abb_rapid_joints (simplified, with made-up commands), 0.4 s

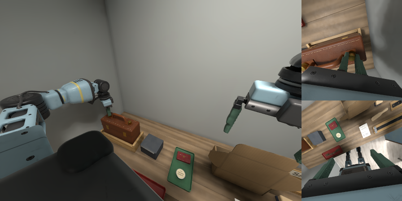R joints 125 20 -81 98 -63 102 -96, 360 -44 469, 0 0 -100, 0 -100 0, 110. L joints 89 88 -85 83 90 -85 159, 353 641 216, 0 0 -100, 28 96 0, 19. Torso joints 510. Base. Camera 94 56 659, 67 53 -51, 62 -78 0
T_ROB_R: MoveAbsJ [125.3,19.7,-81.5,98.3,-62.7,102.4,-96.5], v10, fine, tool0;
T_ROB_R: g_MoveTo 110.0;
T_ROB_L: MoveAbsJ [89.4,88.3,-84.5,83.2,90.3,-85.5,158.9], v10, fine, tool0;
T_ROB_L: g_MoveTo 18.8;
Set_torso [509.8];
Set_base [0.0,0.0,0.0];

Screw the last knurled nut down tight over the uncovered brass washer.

T_ROB_L: MoveAbsJ [88.5,88.2,-85.0,83.1,90.4,-84.1,158.8], v30, fine, tool0;
T_ROB_L: g_MoveTo 0.1;
Set_base [0.0,-0.1,0.0];
